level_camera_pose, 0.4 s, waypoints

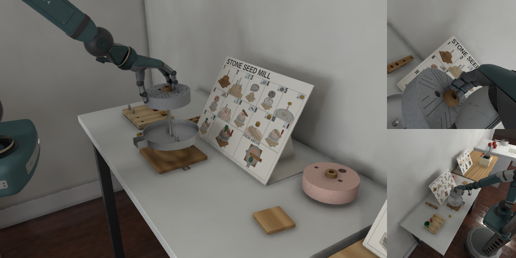R -120 348 1034, 24 97 10, 81 -25 54, 78, tips 16 -1 125, 25 93 126, 6 92 126. Base. Camera 579, -2 42 91, 100 5 0
R470587508524597510581475554078t500500500i500500500m500500500 B500500500

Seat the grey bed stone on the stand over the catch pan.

R470590508525596510580474554063t502542495i496476499m502487499
